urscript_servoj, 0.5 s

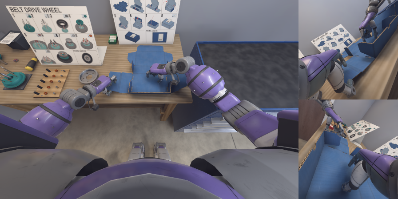R joints 39 29 -44 93 63 -51 -34, 452 -26 25, 10 17 -98, 42 89 20, 38, tips 11 11 124, 15 84 126, 6 43 74, -10 40 66. L joints -3 50 -16 114 43 -22 -3, 393 211 26, 34 -19 -92, -80 45 -38, 29, tips 17 -16 107, 16 -76 108, 6 -44 74, -10 -40 66. Torso joints 523. Base. Head 0 66. Camera 81 1 536, 41 0 -91, 0 -100 0
servoj([0.6757, 0.5071, -0.7628, 1.6255, 1.0934, -0.8926, -0.5870]) # right
rq_move(155) # right
set_thumb([0.011, 0.011, 0.124]) # right
set_index([0.015, 0.084, 0.126]) # right
set_middle([0.006, 0.043, 0.074]) # right
set_ring([-0.010, 0.040, 0.066]) # right
servoj([-0.0511, 0.8670, -0.2730, 1.9926, 0.7456, -0.3892, -0.0441]) # left
rq_move(178) # left
set_thumb([0.017, -0.016, 0.107]) # left
set_index([0.016, -0.076, 0.108]) # left
set_middle([0.006, -0.044, 0.074]) # left
set_ring([-0.010, -0.040, 0.066]) # left
set_torso([0.523])
set_base([0.000, 0.000, 0.0000])
set_head([-0.0013, 1.1487])

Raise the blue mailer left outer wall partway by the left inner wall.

servoj([0.6485, 0.5058, -0.7614, 1.5967, 1.1246, -0.8554, -0.6353]) # right
rq_move(118) # right
set_thumb([0.020, -0.003, 0.123]) # right
set_index([0.015, 0.084, 0.125]) # right
set_middle([0.006, 0.043, 0.075]) # right
servoj([-0.0714, 0.8659, -0.2363, 2.0406, 0.7384, -0.3717, -0.0293]) # left
rq_move(185) # left
set_thumb([0.015, -0.018, 0.107]) # left
set_middle([0.006, -0.044, 0.075]) # left
set_torso([0.522])
